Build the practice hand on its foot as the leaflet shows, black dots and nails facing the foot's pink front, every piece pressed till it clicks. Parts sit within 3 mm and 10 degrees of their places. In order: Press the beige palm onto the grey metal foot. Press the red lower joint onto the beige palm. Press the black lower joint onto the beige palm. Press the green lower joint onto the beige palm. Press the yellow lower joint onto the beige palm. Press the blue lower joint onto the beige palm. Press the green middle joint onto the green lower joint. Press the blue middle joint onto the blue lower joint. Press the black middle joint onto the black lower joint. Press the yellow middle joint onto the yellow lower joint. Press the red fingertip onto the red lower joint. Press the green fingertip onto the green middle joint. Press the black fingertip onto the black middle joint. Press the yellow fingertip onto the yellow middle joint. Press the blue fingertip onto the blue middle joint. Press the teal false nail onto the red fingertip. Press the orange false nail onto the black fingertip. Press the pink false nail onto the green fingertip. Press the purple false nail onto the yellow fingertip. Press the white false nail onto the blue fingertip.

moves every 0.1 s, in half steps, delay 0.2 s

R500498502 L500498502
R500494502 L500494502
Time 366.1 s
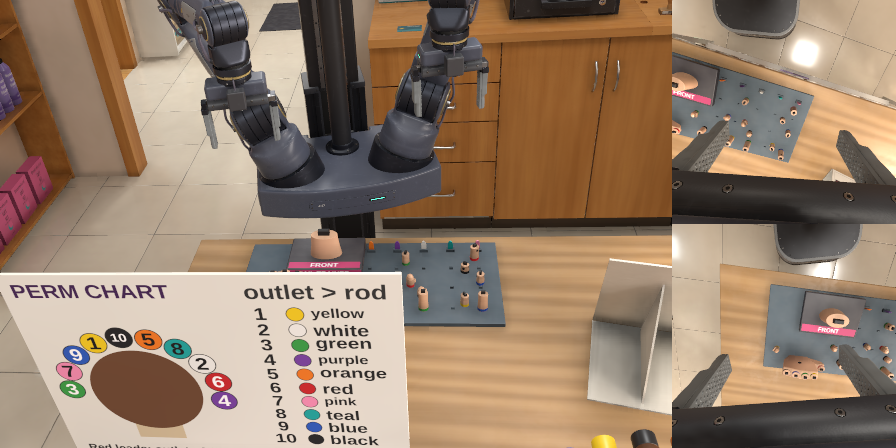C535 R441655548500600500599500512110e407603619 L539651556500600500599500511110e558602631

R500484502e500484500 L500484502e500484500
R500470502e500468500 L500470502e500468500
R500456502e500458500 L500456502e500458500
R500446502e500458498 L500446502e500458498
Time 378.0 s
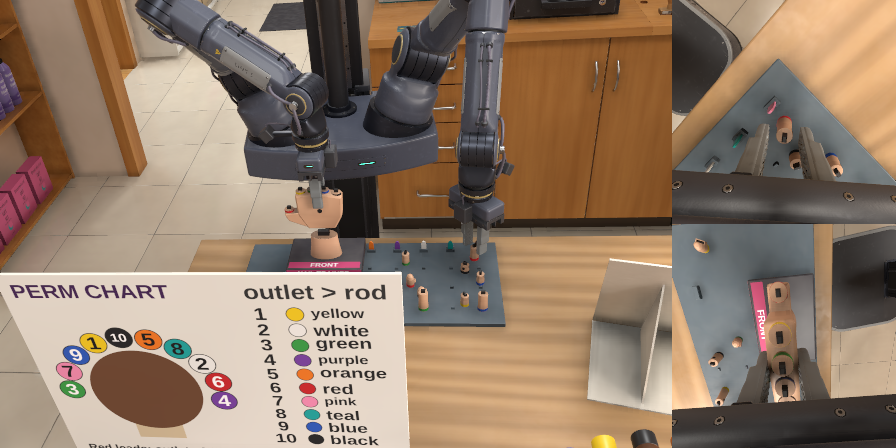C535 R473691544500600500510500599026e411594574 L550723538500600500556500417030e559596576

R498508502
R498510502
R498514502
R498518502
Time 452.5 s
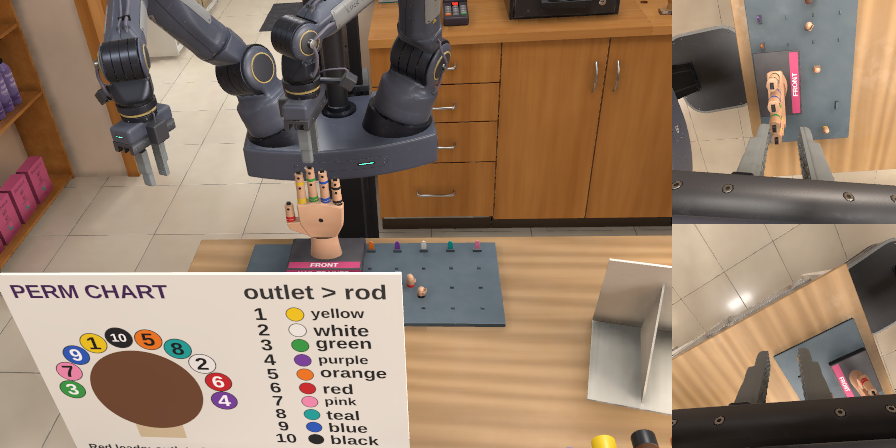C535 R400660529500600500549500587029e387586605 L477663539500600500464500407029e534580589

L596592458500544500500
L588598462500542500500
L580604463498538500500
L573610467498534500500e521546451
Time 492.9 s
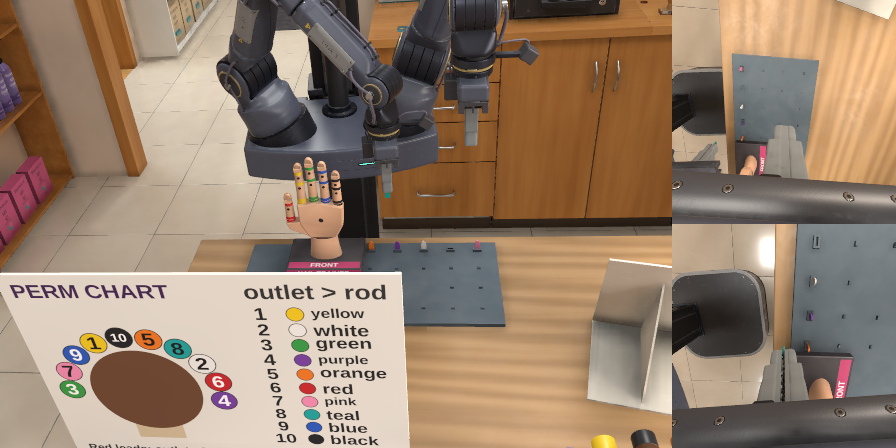C535 R502693561500600499516499401001e451582590 L543645514500600500489500401000e551581592

R411464502500398502500 L439504533500500512500
R416466499500396502500 L406516550502500518500e491482528
R423468495500396502500 L384528560502500522500
R427470494500394502500 L374534564502500522500
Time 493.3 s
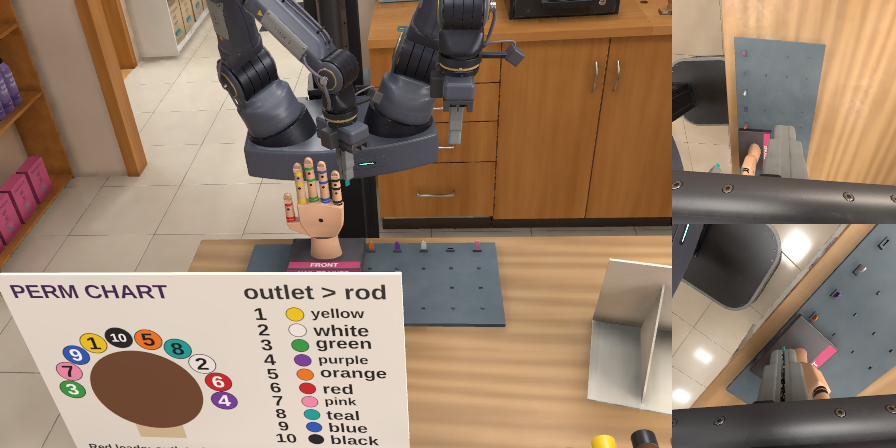C535 R483685561500600499579499438001e430578593 L531647520491600501489500401000e550579596

R433474493500396502500 L378538564502500522500
R439476490500396502500 L380540563502498522500
R442476487500394502500 L380542563502498522500
R446478484500394502500e452508514 L380544563502500522500
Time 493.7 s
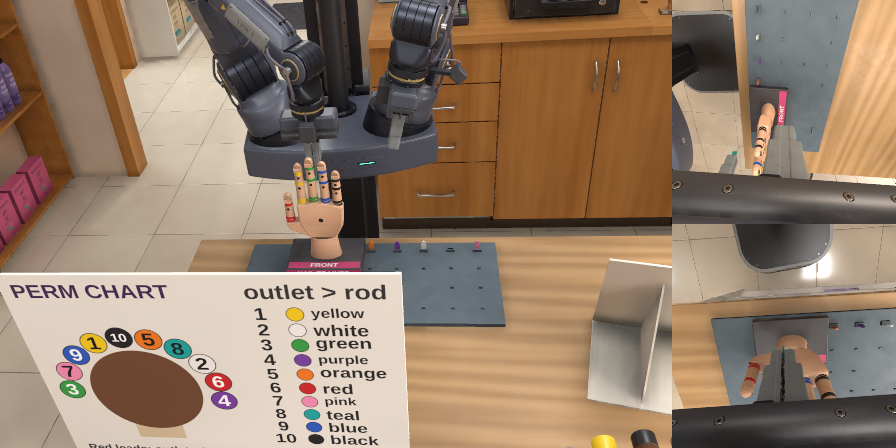C535 R468680559500600499599500512001e415577597 L504656534475597502490500401000e549576601

R453480481500394500500 L401544553502500518500
R459482478500394500500 L437540533500500512500
R469484469500394502500 L469532519
R483488458500402502500 L491514506
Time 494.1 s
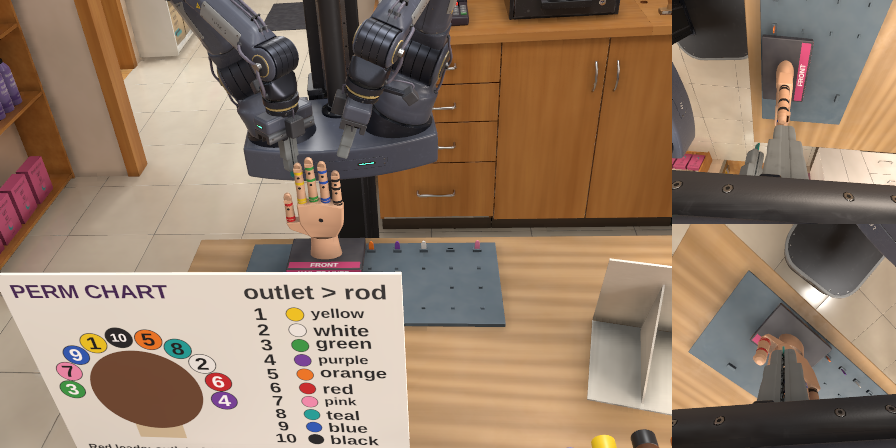C535 R457675554501600500560500580001e406579600 L483665544464593504490500401000e546576599

R498496458500420500500
R506512468500458500500
R511518482
hold
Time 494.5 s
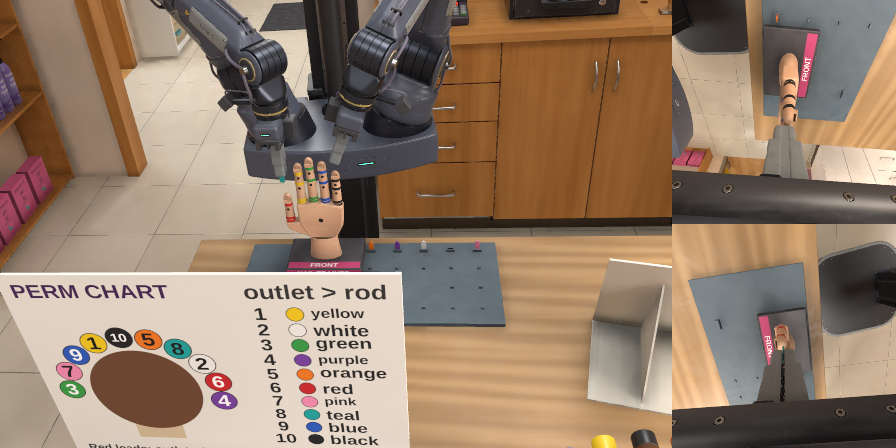C535 R455675546500600500510500599001e404582594 L482667545463593504490500401000e546577598

R502500500
L501500504
hold
hold
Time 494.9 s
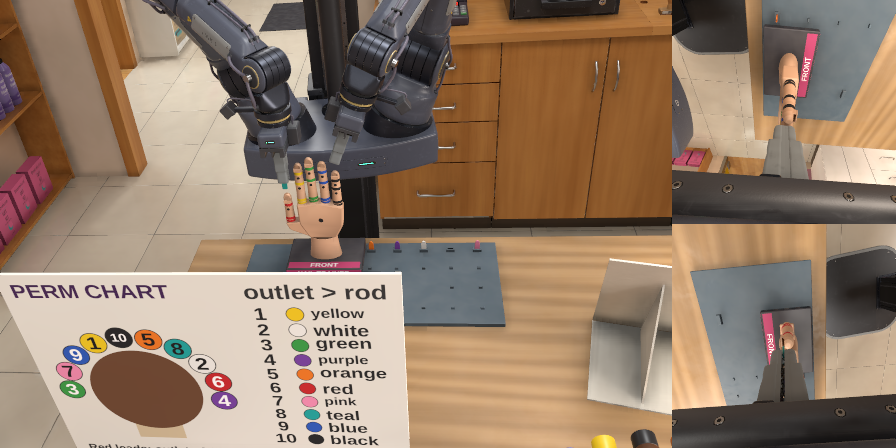C535 R456676545500600500510500600001e404583592 L482667545463593504490500401000e546577598

hold
R503500504 L502498502
L504498501
hold
L500500502
hold
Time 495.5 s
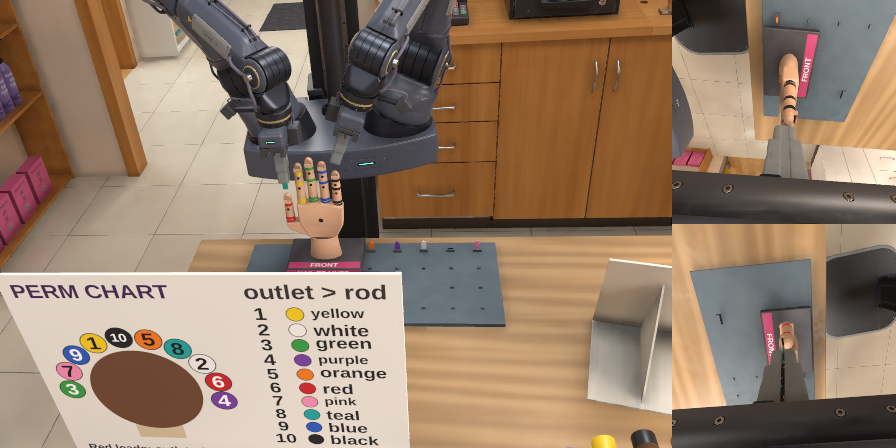C535 R457677545500600500510500599001e405583592 L483667545463593504490500401000e546577598

hold
R500510502 L500504502
R502520502 L500512502
R500522502 L500516502
R500518502 L500516502
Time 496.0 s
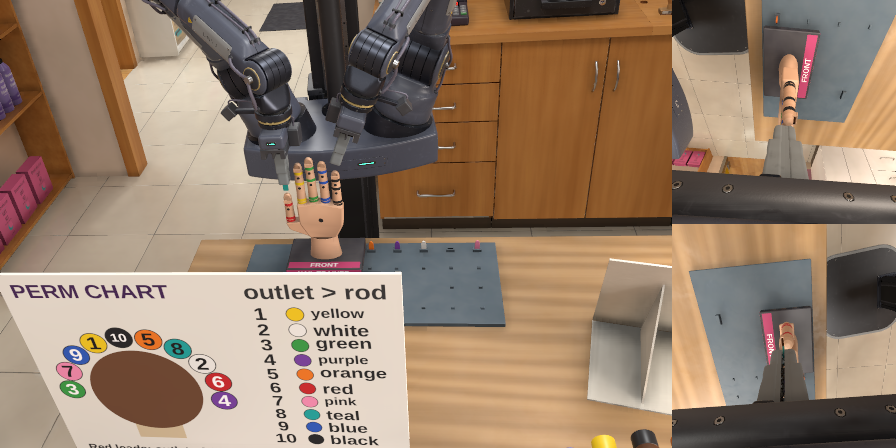C535 R457679545500600500510500599001e405584591 L482669545463593504490500401000e546577598

R500514502 L500516502
R501512504 L500516502
R500510502 L501512504
R500510502 L501514504
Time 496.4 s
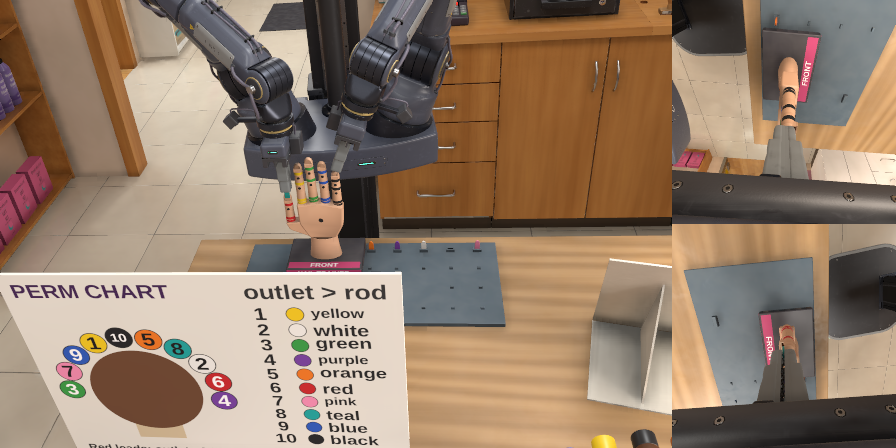C535 R457682545500600500510500599001e405585589 L482672545463593503490499401000e545577596

R500512500
R500514500
R498516502
R498516502
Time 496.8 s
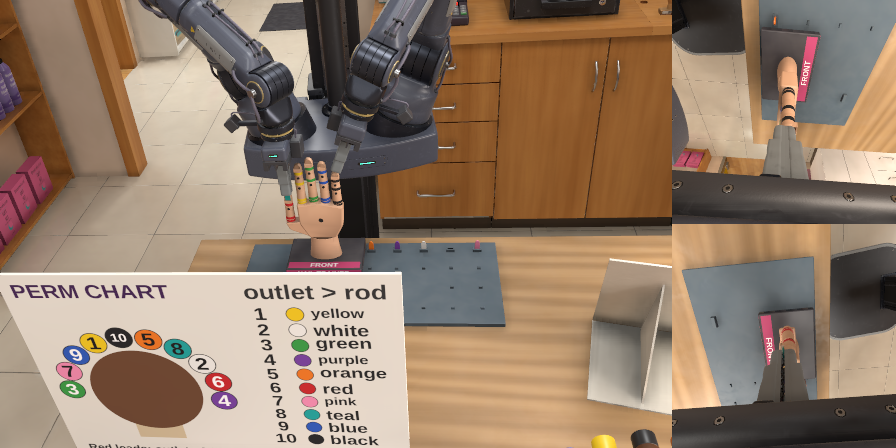C535 R457684545500600500510500599001e405585588 L482672545462593503490499401000e545577596

R499516504
hold
R499506504
R499498504 L501512504
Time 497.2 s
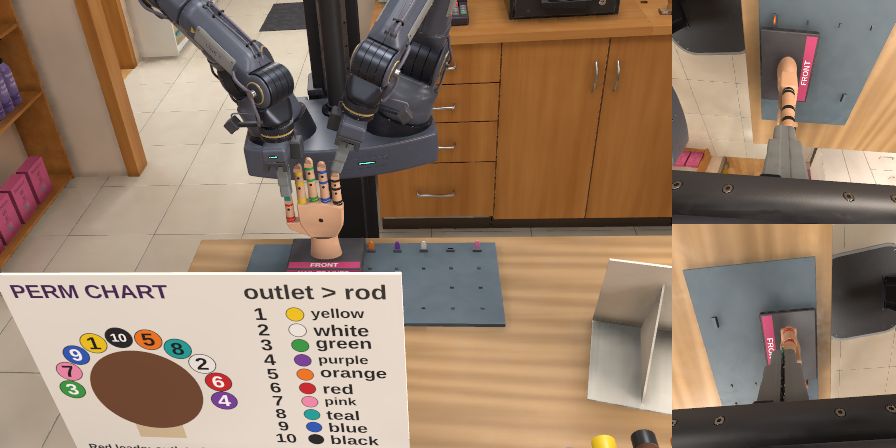C535 R457684545500600499510501599001e405585588 L482672545462592503490499401000e545578596

R499496504500498500500 L501500504
R501496504 L501488504
L499486504
hold
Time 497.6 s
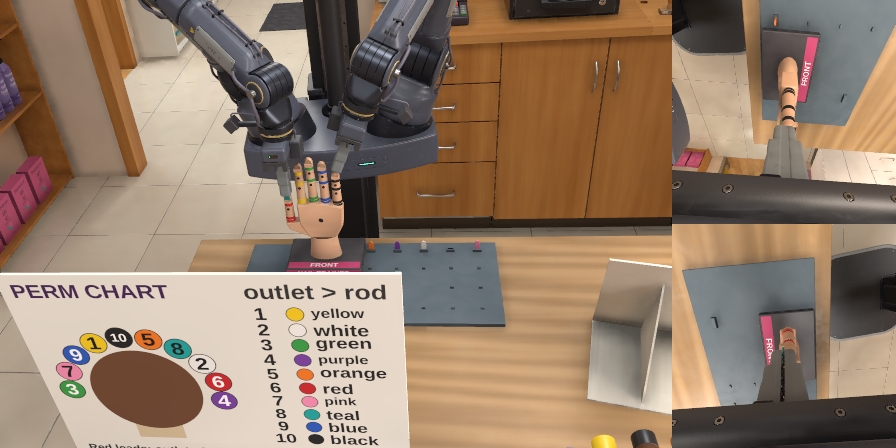C535 R456684545500600500509500600001e405585589 L482671545463593504490500401000e545578597

L501496504
hold
R500496502500500500515 L500498502500500500516
hold
hold
